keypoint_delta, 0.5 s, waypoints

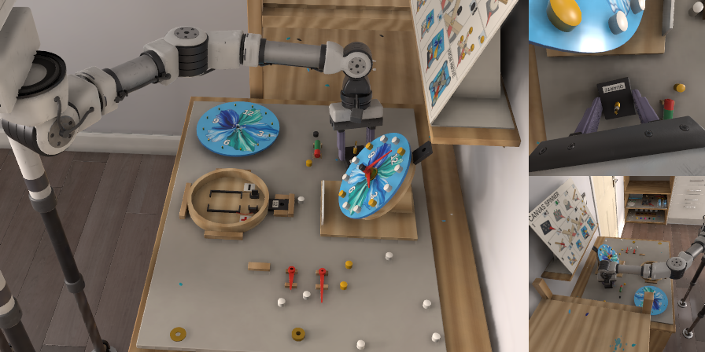R 196 1053 1155, 4 97 -26, -99 1 -14, 53. Base. Camera 1089, -1 70 72, 100 1 0

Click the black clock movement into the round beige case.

R442447494476503490497505533
